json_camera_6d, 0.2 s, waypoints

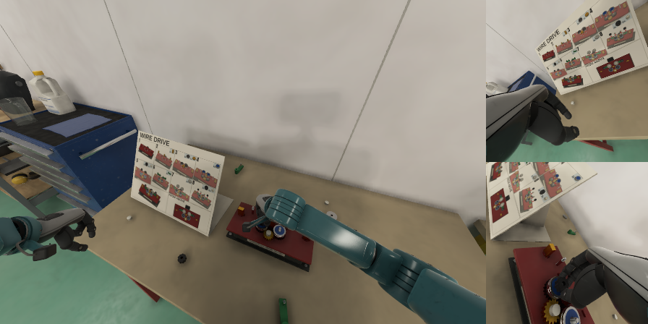R 66 192 570, 1 79 61, -12 -61 79, 10, tips 5 34 122, 24 61 125, 5 57 124. L -408 204 452, 0 79 61, 11 61 -78, 9, tips 15 -30 124, 15 -64 125, 6 -43 74. Base. Camera 600, 0 -79 -61
{"right": {"position": [0.066, 0.192, 0.570], "rotation": [-0.993, 0.082, -0.087, -0.119, -0.607, 0.786], "gripper": 0.010, "thumb": [0.005, 0.034, 0.122], "index": [0.024, 0.061, 0.125], "middle": [0.005, 0.057, 0.124]}, "left": {"position": [-0.408, 0.204, 0.452], "rotation": [0.994, -0.069, 0.088, 0.112, 0.610, -0.785], "gripper": 0.009, "thumb": [0.015, -0.030, 0.124], "index": [0.015, -0.064, 0.125], "middle": [0.006, -0.043, 0.074]}, "base": [0.000, 0.000, 0.000]}

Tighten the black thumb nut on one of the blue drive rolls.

{"right": {"position": [0.056, 0.195, 0.565], "rotation": [-0.995, 0.061, -0.074, -0.096, -0.603, 0.792], "gripper": 0.000, "thumb": [0.019, 0.065, 0.108], "index": [0.021, 0.043, 0.118], "middle": [0.005, 0.042, 0.117]}, "left": {"position": [-0.409, 0.205, 0.451], "rotation": [0.994, -0.070, 0.087, 0.112, 0.610, -0.784], "gripper": 0.009, "thumb": [0.015, -0.030, 0.124], "index": [0.015, -0.064, 0.125], "middle": [0.006, -0.044, 0.074]}, "base": [0.000, 0.000, 0.000]}
